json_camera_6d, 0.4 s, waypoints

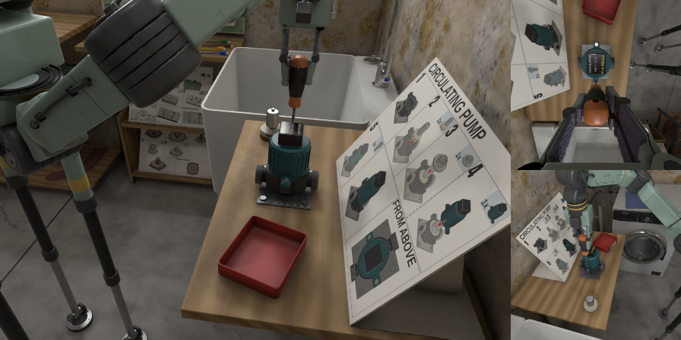R 80 -183 712, -3 81 59, -99 -10 9, 31. Base. Camera 511, 2 -80 -60
{"arm": {"position": [0.080, -0.183, 0.712], "rotation": [-0.131, 0.583, -0.802, -0.991, -0.103, 0.087], "gripper": 0.031}, "base": [0.000, 0.000, 0.000]}

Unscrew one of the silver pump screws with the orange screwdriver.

{"arm": {"position": [0.079, -0.180, 0.713], "rotation": [-0.131, 0.585, -0.801, -0.991, -0.098, 0.091], "gripper": 0.022}, "base": [0.000, 0.000, 0.000]}
